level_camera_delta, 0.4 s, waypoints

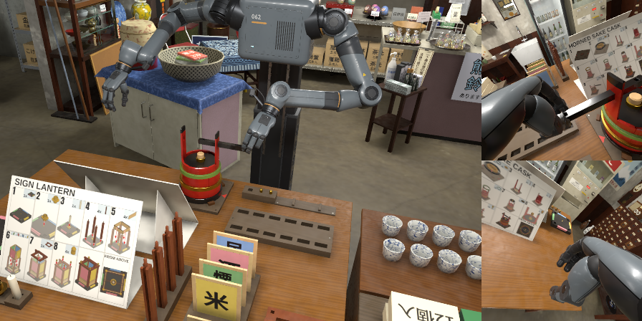R -468 661 1499, 0 100 0, -60 0 -80, 38, tips 17 19 123, 26 74 125, 6 74 124, -13 40 67. L 48 693 1244, -32 95 5, 28 4 96, 7, tips 17 -32 123, 24 -56 125, 6 -56 124, -14 -43 56. Base. Camera 938, 2 51 86, 100 -4 0

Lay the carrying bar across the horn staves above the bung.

R500500500500500500501t500500500i500499500m500500500r500500499 L459499511500500500493t507465484i498522489m500514493r500500500 B500500500
